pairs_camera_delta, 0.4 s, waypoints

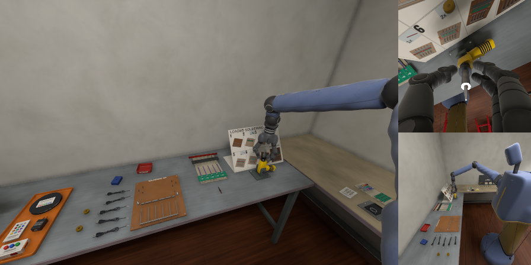R 417 157 943, 1 89 45, 96 12 -27, 32, tips 0 -28 177, 15 27 178, -15 27 179. Base. Head -16 27. Camera 1523, 0 -89 -46

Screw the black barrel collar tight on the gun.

position x=-1 y=+1 z=-2 rotation rx=-0.2 ry=-31.4 rz=-16.2 grip=+1 thumb thumb_x=+0 thumb_y=+0 thumb_z=+0 index index_x=+0 index_y=-1 index_z=+0 middle middle_x=+0 middle_y=+0 middle_z=+0 | base forward=+0 left=+0 turn_left=+0.0
